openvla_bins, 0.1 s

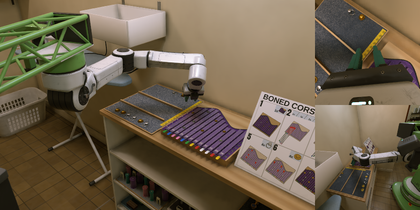R 166 -35 1450, -3 40 92, 100 -6 5, 34. Base. Camera 752, -3 -88 -48

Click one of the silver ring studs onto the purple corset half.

122 121 145 133 120 123 92 128 128 128
